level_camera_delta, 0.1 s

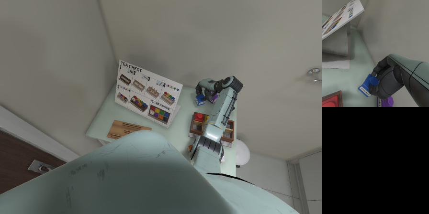R 255 770 586, -2 100 4, -43 -4 90, 25, tips 19 33 148, 31 78 150, 8 77 150, -13 50 69. Base. Head 62 57. Camera 893, 0 84 55, 100 0 0

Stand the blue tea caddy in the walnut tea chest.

R501500500499500500485t501511497i499494498m500496498r500501498 B500500500 E500500
